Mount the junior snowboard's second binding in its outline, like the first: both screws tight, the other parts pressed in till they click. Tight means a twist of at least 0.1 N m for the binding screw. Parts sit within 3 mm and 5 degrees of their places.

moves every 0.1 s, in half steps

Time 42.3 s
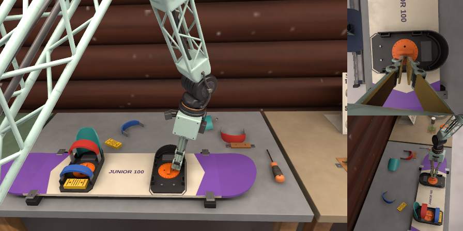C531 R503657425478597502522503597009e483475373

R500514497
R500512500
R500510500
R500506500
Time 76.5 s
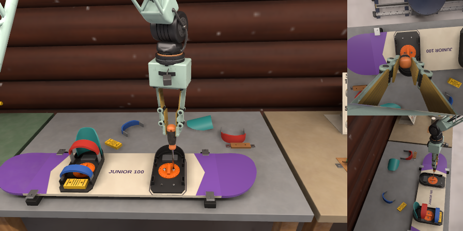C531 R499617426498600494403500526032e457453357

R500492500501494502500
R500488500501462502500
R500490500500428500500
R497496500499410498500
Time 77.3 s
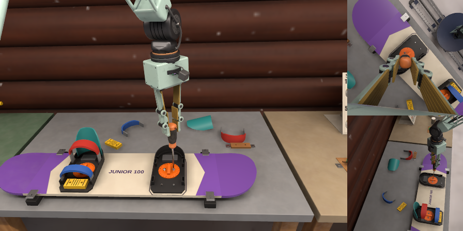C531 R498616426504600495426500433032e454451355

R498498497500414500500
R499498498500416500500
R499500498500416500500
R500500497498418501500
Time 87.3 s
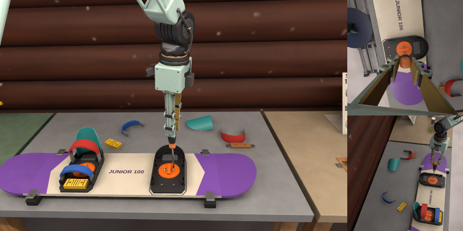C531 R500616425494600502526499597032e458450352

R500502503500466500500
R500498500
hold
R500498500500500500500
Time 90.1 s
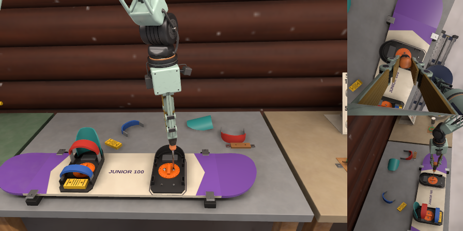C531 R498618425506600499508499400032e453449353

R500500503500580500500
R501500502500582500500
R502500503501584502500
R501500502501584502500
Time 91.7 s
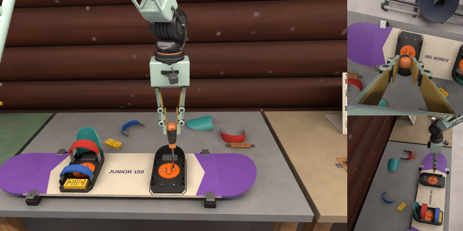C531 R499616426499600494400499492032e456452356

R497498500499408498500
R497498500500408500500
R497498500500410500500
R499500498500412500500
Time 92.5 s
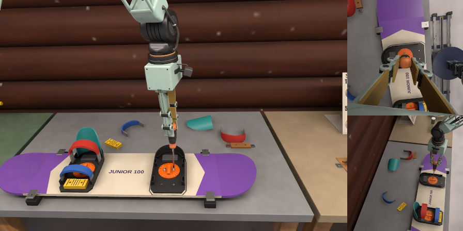C531 R498616426506600498478500402032e452449354

R499500498500418500500
R500500497500420500500
R500500497500422500500
R500498497498422501500
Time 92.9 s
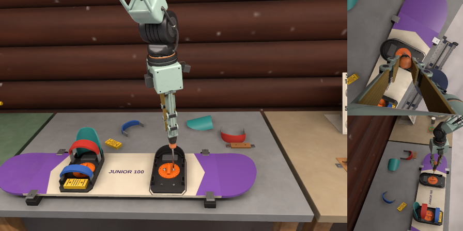C531 R498616425506600502534500406032e452448352

R500498497500424500500
R502500499500424500500
R502500499500424500500
R502500499500424500500
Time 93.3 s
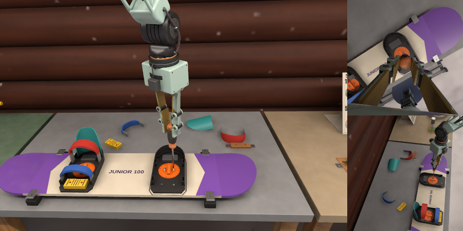C531 R498616425504600504578499438032e453448350

R502498499500424500500
R503498498500424500500
R504500499500424500500
R503500500500424500500
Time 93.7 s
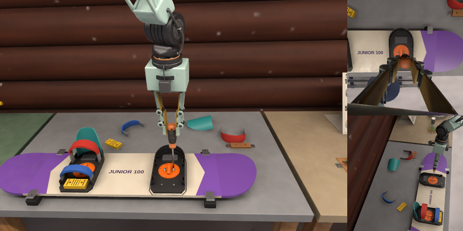C531 R499616425501600506599499488032e454448349

R501500502500424500500
R500498500500424500500
R503500500500424500500
R503500500500424500500
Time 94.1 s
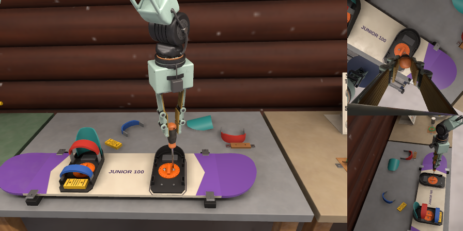C531 R499616425498600506591499542032e456448349

R503500500500422500500
R501500502500418500500
R502500503500418500500
R501502502500418500500
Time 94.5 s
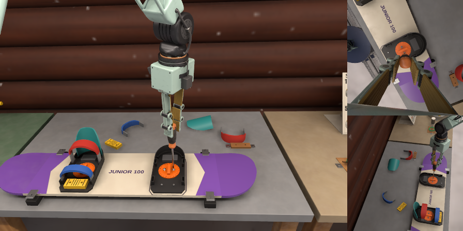C531 R499616425495600503553500585032e457449351

R501502502500416500500
R501502502502432499500
R500500503500466500500
hold
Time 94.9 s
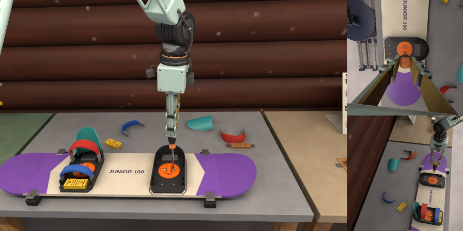C531 R500616425494600502518499598032e458451352

R500498500500500500500
hold
R502500499
R503502500
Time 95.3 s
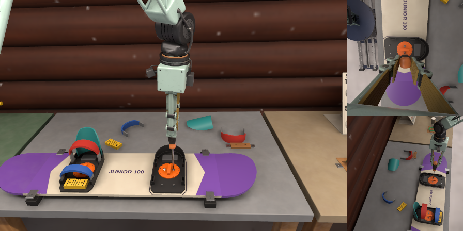C531 R500616425494600502518499598032e458450352

R504506499500498500500
R503510500
R500510500502518499500
R499506498502552499500
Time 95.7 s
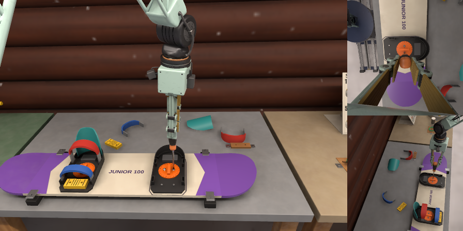C531 R500618425494600502526499597032e459451353

R498502497502576499500
R499502498500582500500
R500502500500582500500
R499502498500582500500
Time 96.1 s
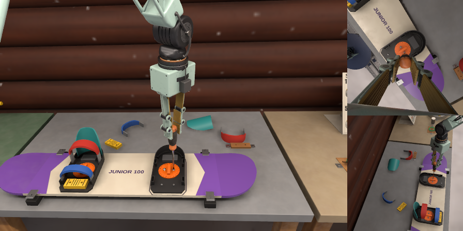C531 R500618425497600505575499566032e458450351

R499502498500582500500
R498502501500580500500
R498502501502576499500
R500502500502576499500
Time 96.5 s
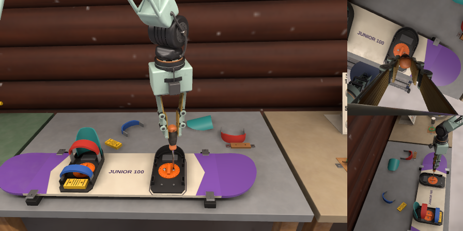C531 R499618425500600506599499515032e456449351

R500502500502576499500
R500502500502576499500
R497502500500576497500
R498502501500576497500
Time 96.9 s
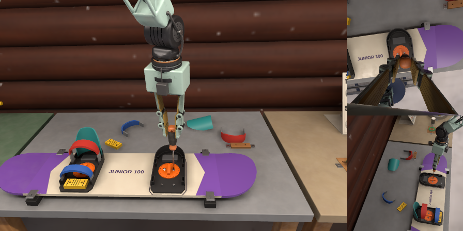C531 R499618425503600505592499462032e454448350

R498502501500576500500
R500502503500576500500
R498502501500576500500
R498502501500576500500
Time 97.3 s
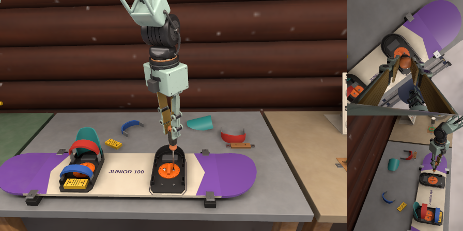C531 R498618425505600502559499419032e453449352

R500502500502576499500
R500502500502576499500
R500502503500578500500
R501502504500578500500
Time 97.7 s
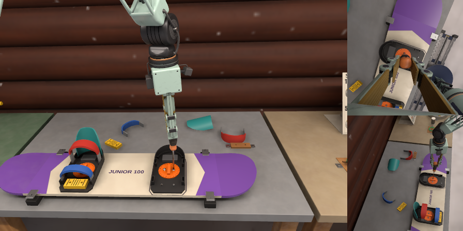C531 R498618425506600499507499400032e453450353

R500502503502580499500
R500502503502582499500
R500502503502584499500
R502502503502584499500
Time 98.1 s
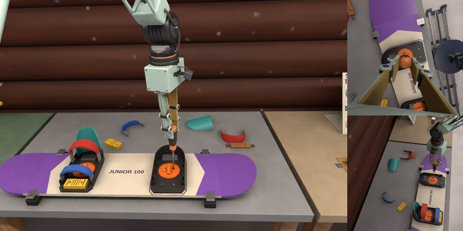C531 R498618426505600495450498413032e454451356

R501502502502586499500
R504502502502588499500
R504502502502590499500
R503502500503592498500
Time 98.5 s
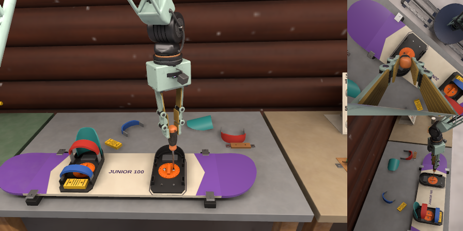C531 R499618426500600494408498460032e456452357

R504502502500592497500
R504502502500592497500
R504500502500588497500
R502494499502556496500
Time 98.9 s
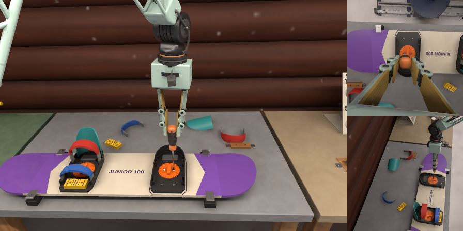C531 R499618426497600494403498522032e458453358

R500490500502516496500
R499488498500466497500
R497492500499428498500
R497498500499408498500
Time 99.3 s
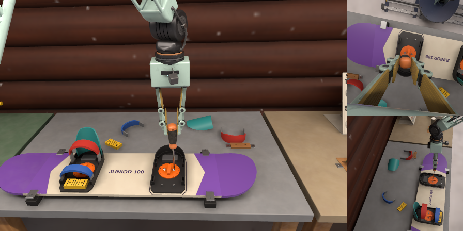C531 R499616426500600494400500492032e456452356

R497500500498408501500
R497500500500408500500
R497498500500410500500
R496498498500412500500
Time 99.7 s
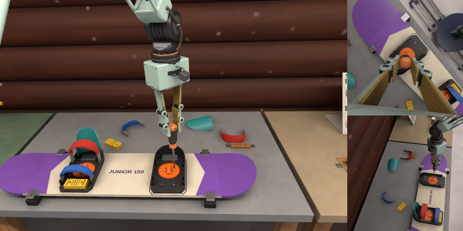C531 R498616426504600495426500433032e454451356

R498498497500414500500
R500500497498416501500
R500498497498416501500
R499500498500416500500
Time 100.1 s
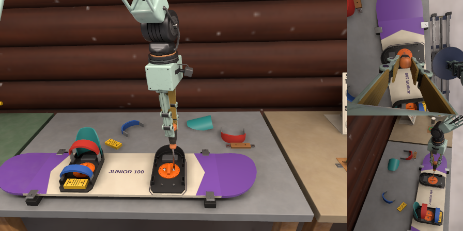C531 R498616426506600497478499402032e453450354

R499500498500418500500
R500500497500420500500
R502500499500422500500
R500498497500422500500
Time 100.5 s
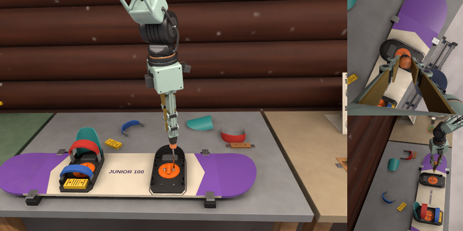C531 R498616425506600501535499406032e452449352

R500498497500424500500
R500500497500424500500
R502500499500424500500
R502500499500424500500
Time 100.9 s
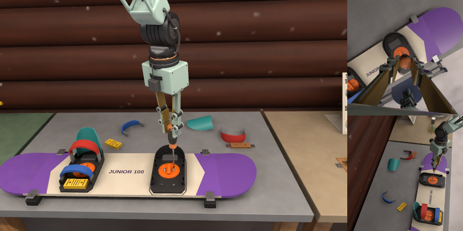C531 R498616425505600504579499438032e453448350

R502498499498426501500
R502498499500424500500
R503500500500424500500
R502500499500424500500
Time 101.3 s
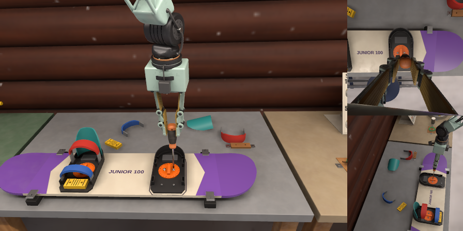C531 R499616425502600506599499488032e454448349

R503500500500424500500
R503500500500424500500
R503500500500424500500
R501500502500422500500
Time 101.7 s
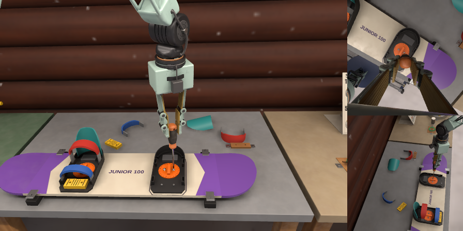C531 R499616425498600506591499542032e456448350

R501498502500420500500
R501500502500420500500
R501500502500420500500
R501502502500418500500
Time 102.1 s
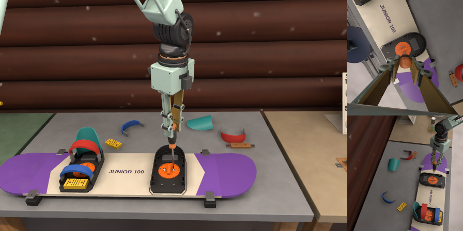C531 R500616425496600504553499585032e457449351

R501502502500416500500
R501502502500432500500
R501500502500464500500
hold
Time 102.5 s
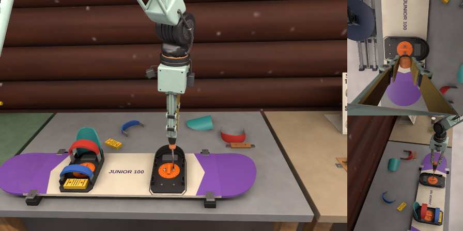C531 R500617425494600502517499599032e458451352

hold
hold
R498500501
R498502501
R498506501
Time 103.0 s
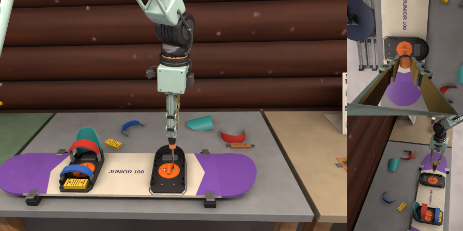C531 R500617426494600502517499598032e458451353

R499508498500504500500
R499506498500534500500
R499502498500566500500
R499500498501582502500
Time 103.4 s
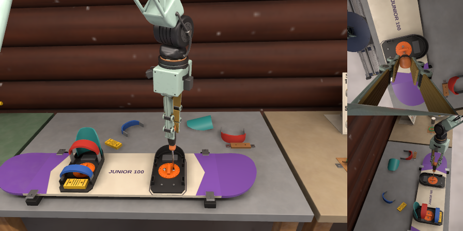C531 R499618425496600504547499588032e458450352

R499500498501582502500
R499500498501580502500
R497500500500580500500
R498500501498580501500
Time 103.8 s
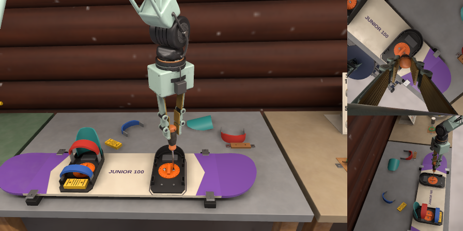C531 R499618425499600506588498548032e456449351

R497500500501578502500
R499500498501576502500
R499500498501576502500
R497500500501576502500
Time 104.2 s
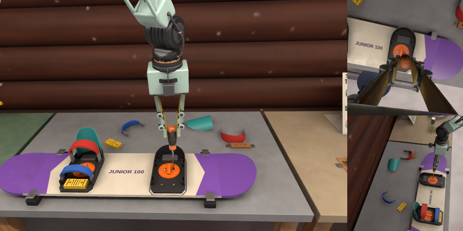C531 R499618425502600506600498495032e455448350

R498500501500576503500
R496500501501576502500
R497500502500576503500
R498500501501574502500
